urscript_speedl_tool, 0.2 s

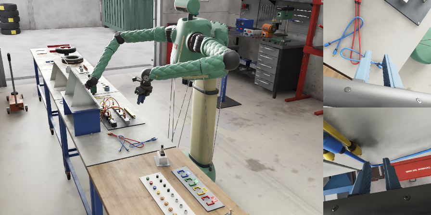R -731 1011 2635, -70 65 -30, 39 0 -92, 22. L -122 771 1954, -24 94 23, 68 0 73, 21. Base. Camera 1866, 1 38 92, 100 -2 0

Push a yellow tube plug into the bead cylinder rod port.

speedl(in_tool([0.024, 0.004, 0.051, -0.01, 0.01, -0.01]), a=5) # right
rq_move(203) # right
speedl(in_tool([-0.002, 0.001, -0.001, 0.00, 0.00, 0.00]), a=5) # left
rq_move(205) # left
set_base([0.000, 0.000, 0.00])
